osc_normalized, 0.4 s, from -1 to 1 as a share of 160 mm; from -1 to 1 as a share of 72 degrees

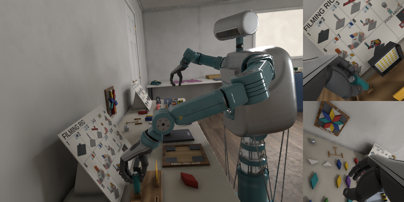R 408 -278 286, 0 0 -100, 82 -57 0, 31, tips 15 24 124, 24 69 126, 7 70 125. L 588 535 82, 0 0 -100, -100 -4 0, 16, tips 15 -29 124, 24 -61 125, 6 -60 125. Base. Camera 454 1119 454, 10 -98 -19, -99 -8 -8

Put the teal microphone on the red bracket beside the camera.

[0.000, 0.000, 0.000, 0.000, 0.000, 0.000, 0.35, 0.000, 0.000, 0.000, 0.000, 0.000, 0.000, 0.000, 0.000, 0.000, -0.001, -0.001, 0.097, -0.005, 0.005, 0.007, 0.97, -0.005, 0.013, 0.008, 0.000, 0.000, 0.000, 0.003, -0.001, 0.006, 0.000, 0.000, 0.000]
